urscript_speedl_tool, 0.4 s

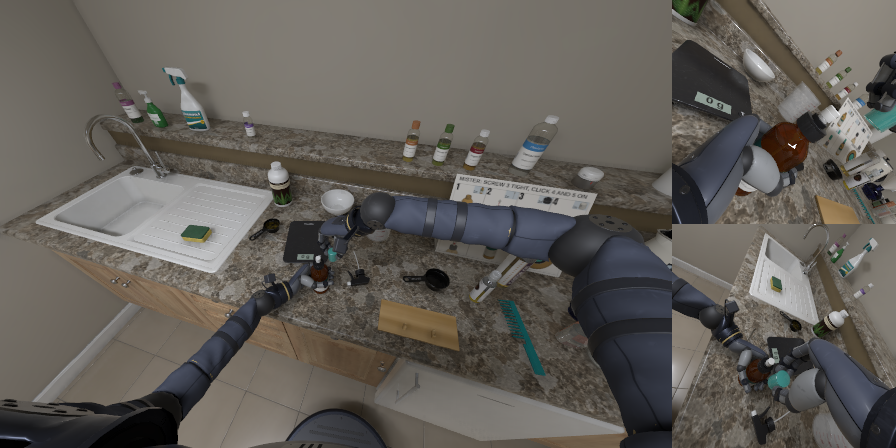R -7 488 379, 0 100 -1, -79 1 62, 17, tips 15 31 124, 24 64 125, 6 63 125, -10 42 56, -22 42 51. L -17 636 398, 99 11 -4, -3 -5 -100, 15, tips 14 -23 123, 20 -56 123, 4 -50 123, -12 -58 120, -28 -73 109. Base. Head 8 45. Camera 1616, 0 71 71, 100 0 0

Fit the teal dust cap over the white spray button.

speedl(in_tool([0.033, 0.099, 0.029, 0.00, 0.00, 0.00]), a=5) # right
rq_move(249) # right
set_thumb([0.000, 0.000, 0.000]) # right
set_index([0.000, 0.000, 0.000]) # right
set_middle([0.000, 0.000, 0.000]) # right
set_ring([0.000, 0.000, 0.000]) # right
set_little([0.000, 0.000, 0.000]) # right
speedl(in_tool([0.000, 0.000, 0.000, 0.00, 0.00, 0.00]), a=5) # left
rq_move(255) # left
set_thumb([0.000, 0.000, 0.000]) # left
set_index([0.000, 0.000, 0.000]) # left
set_middle([0.000, 0.000, 0.000]) # left
set_ring([0.000, 0.000, 0.000]) # left
set_little([0.000, 0.000, 0.000]) # left
set_base([0.000, 0.000, 0.000])
set_head([0.00, 0.00])
